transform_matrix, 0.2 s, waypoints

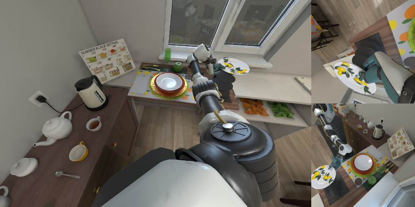R 328 -779 256, -40 -91 -8, -13 15 -98, 0, tips 16 39 123, 20 53 125, 5 51 125, -13 48 122, -28 50 109. Base. Camera 55 -48 681, 51 -33 -79, -54 -84 0
matrix: -0.905 -0.133 -0.405 0.328 0.386 0.147 -0.911 -0.779 0.181 -0.980 -0.081 0.256; gripper: 0.000; thumb: 0.016 0.039 0.123; index: 0.020 0.053 0.125; middle: 0.005 0.051 0.125; ring: -0.013 0.048 0.122; little: -0.028 0.050 0.109
base: 0.000 0.000 0.000

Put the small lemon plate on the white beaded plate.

matrix: -0.899 -0.154 -0.410 0.328 0.394 0.123 -0.911 -0.778 0.191 -0.980 -0.050 0.262; thumb: 0.021 0.077 0.101; index: 0.019 0.031 0.113; middle: 0.005 0.038 0.118; ring: -0.011 0.042 0.118; little: -0.028 0.049 0.109
base: 0.000 0.001 0.000
